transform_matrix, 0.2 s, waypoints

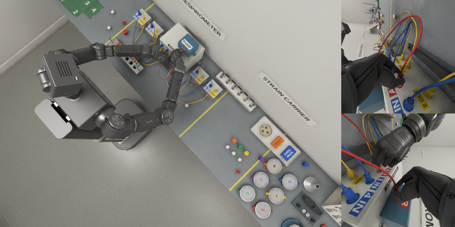R 654 -61 190, 72 6 -70, -5 100 4, 3, tips 12 29 104, 13 51 106, 6 37 56, -8 35 50, -18 34 45. L 604 -10 115, 70 4 -71, 2 100 7, 4, tips 13 -28 104, 13 -51 106, 6 -37 56, -9 -35 50, -19 -34 45. Base. Camera 220 -440 1428, 9 10 -99, 73 -68 0
right matrix: -0.697 -0.045 0.716 0.654 -0.006 0.998 0.057 -0.061 -0.717 0.035 -0.696 0.190; gripper: 0.003; thumb: 0.012 0.029 0.104; index: 0.013 0.051 0.106; middle: 0.006 0.037 0.056; ring: -0.008 0.035 0.050; little: -0.018 0.034 0.045
left matrix: -0.712 0.016 0.702 0.604 0.060 0.997 0.038 -0.010 -0.699 0.069 -0.711 0.115; gripper: 0.004; thumb: 0.013 -0.028 0.104; index: 0.013 -0.051 0.106; middle: 0.006 -0.037 0.056; ring: -0.009 -0.035 0.050; little: -0.019 -0.034 0.045
base: 0.000 0.000 0.000

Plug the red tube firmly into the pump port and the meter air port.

right matrix: -0.692 -0.042 0.721 0.661 -0.004 0.998 0.055 -0.061 -0.722 0.036 -0.691 0.190; gripper: 0.000; thumb: 0.012 0.036 0.102; index: 0.013 0.045 0.105; middle: 0.006 0.037 0.055; little: -0.017 0.034 0.045
left matrix: -0.712 0.013 0.703 0.611 0.057 0.998 0.040 -0.009 -0.700 0.069 -0.711 0.115; gripper: 0.000; thumb: 0.013 -0.034 0.102; index: 0.014 -0.044 0.104; middle: 0.006 -0.037 0.055; little: -0.018 -0.034 0.045
base: 0.000 0.000 -0.001
